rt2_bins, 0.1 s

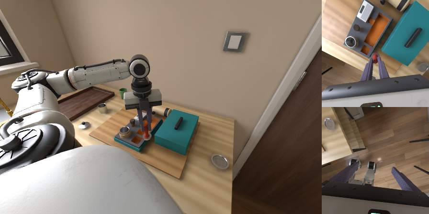R 336 -160 1002, 0 0 -100, 0 -100 0, 128. L 299 426 902, 0 -1 -100, 92 -39 1, 18. Base. Head 54 34. Camera 122 72 1277, 48 67 -57, 81 -58 0

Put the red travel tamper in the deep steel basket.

0 128 128 128 128 128 128 0 119 144 131 129 128 141 234 128 128 128 128 128
